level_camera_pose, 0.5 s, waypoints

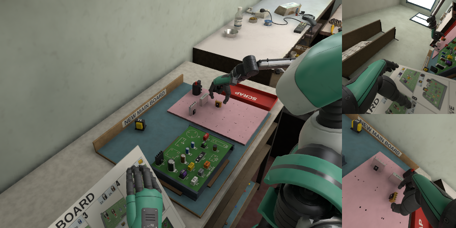R 190 700 960, -3 100 2, -80 -4 59, 29, tips 15 16 124, 15 78 125, 6 44 74, -10 40 66, -22 39 60. L -89 546 366, -39 59 71, -18 71 -68, 96, tips 15 12 123, 21 -106 124, 4 -106 125, -13 -107 122, -28 -104 102. Base. Camera 765, -2 63 78, 100 3 0
R548675490497600502420496559029t500500500i500500500m500500500r500500500l500500500 L478636342461559571482571432096t500500500i500500500m500500500r500500500l500500500 B500500500

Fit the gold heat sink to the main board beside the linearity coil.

R548679490497600502419496559025t500503500i500496501l500501499 L478637342461559571482571432096
